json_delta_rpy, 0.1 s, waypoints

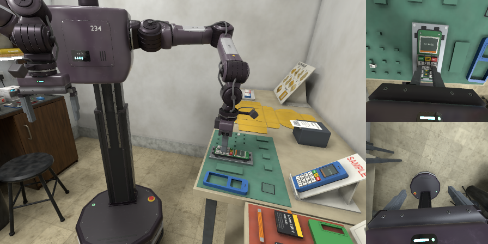R 370 -61 1058, 0 0 -100, 0 -100 0, 110. L 331 491 891, 0 0 -100, 90 -45 0, 25. Base. Camera 947 222 1276, -90 15 -40, 16 99 2

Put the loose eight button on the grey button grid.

{"right": {"position": {"x": 0.0, "y": 0.4, "z": 0.0}, "rotation": {"roll": 0.1, "pitch": -0.1, "yaw": 0.0}}, "left": {"position": {"x": -0.6, "y": -0.7, "z": 0.1}, "rotation": {"roll": 0.0, "pitch": 0.2, "yaw": 0.0}, "grip": 0.16}}
